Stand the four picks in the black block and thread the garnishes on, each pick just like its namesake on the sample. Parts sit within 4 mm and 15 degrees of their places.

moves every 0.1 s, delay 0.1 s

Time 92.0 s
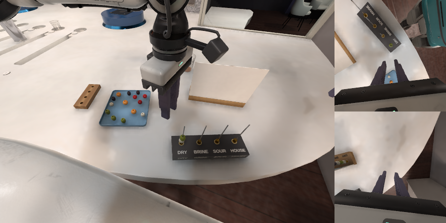C550 R638568321500600500583500444030e612509250 L497573312501600500453500412030e422505318 E520551

L465526531500485501500e466517495
L465527531500485501500
L466526530501485501500
L467526529501485501500
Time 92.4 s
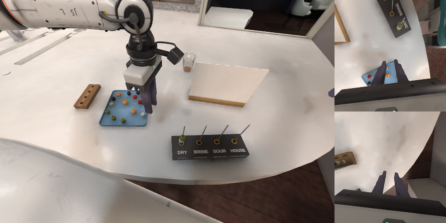C550 R638568321500600500583500444030e612509250 L482584326500600500474500404030e407513315 E520551

L473524524501487500500
L479522519501490500500
L487517511501494500500
L494511505500497500500
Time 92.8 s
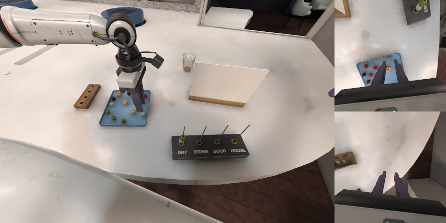C550 R638568321500600500583500444030e612509250 L472594334500600500489500401030e401519313 E520551

L499505502
hold
hold
hold
L500500500
